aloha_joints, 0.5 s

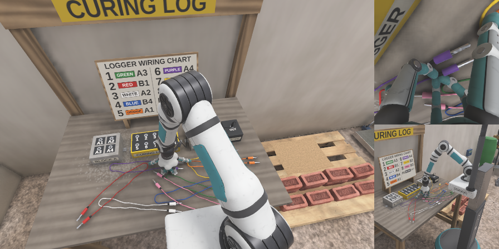R joints -25 48 114 0 17 -149, 467 188 0, 0 0 -100, -99 13 0, 1, tips 0 -9 132, 111 -36 131, 7 9 133, -4 4 133, -106 -34 135. Torso joints 804. Base. Camera 18 175 896, 63 -12 -76, -18 -98 0
[-0.430, 0.843, 1.997, 0.008, 0.301, -2.593, 0.00, 0.000, -0.009, 0.132, 0.111, -0.036, 0.131, 0.007, 0.009, 0.133, -0.004, 0.004, 0.133, -0.106, -0.034, 0.135, 0.804, 0.000, 0.000, 0.000]

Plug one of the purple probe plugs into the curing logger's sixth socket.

[-0.431, 0.846, 1.996, 0.003, 0.298, -2.587, 0.00, 0.000, -0.002, 0.128, 0.104, -0.033, 0.137, 0.002, 0.004, 0.129, 0.001, -0.001, 0.127, -0.100, -0.033, 0.139, 0.804, 0.000, 0.000, 0.000]
